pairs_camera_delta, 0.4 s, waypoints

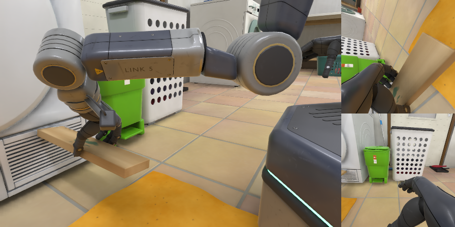R 416 -143 645, -63 77 7, -55 -51 67, 96, tips 15 -12 123, 21 106 124, 4 106 125, -13 107 122, -28 104 102. L -177 77 485, -46 77 44, -58 11 -81, 63, tips 16 -8 125, 22 -86 125, 5 -87 126, -12 -77 121, -27 -81 109. Camera 386, -2 -96 -29

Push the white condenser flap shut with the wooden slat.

R: rotation rx=+0.0 ry=+0.0 rz=+0.1 | L: position x=-10 y=-5 z=+6 rotation rx=+0.2 ry=-0.2 rz=+0.5 grip=-15 thumb thumb_x=+3 thumb_y=-48 thumb_z=-14 index index_x=-2 index_y=+28 index_z=-5 middle middle_x=-1 middle_y=+17 middle_z=-3 ring ring_x=+0 ring_y=-1 ring_z=+0 little little_x=+0 little_y=+0 little_z=+0
